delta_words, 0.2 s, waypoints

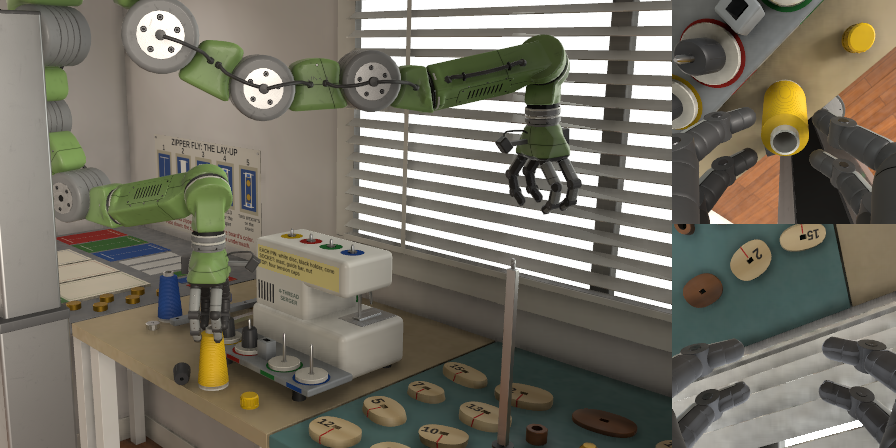R 367 274 1375, 8 99 7, -40 -4 92, 54, tips 18 -35 135, 18 35 134, -18 34 134, -18 -35 135. L -222 497 1350, 0 100 0, -4 0 -100, 42, tips 18 29 147, 18 -29 147, -18 -29 146, -18 30 147. Base. Camera 606, 0 22 98, 100 -1 0

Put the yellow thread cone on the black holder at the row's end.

R tipaway 0i500500501m500500500r500500500 L down 13 tipaway 0 open 1t500500500i500500500m500500500r500500500 B500500500
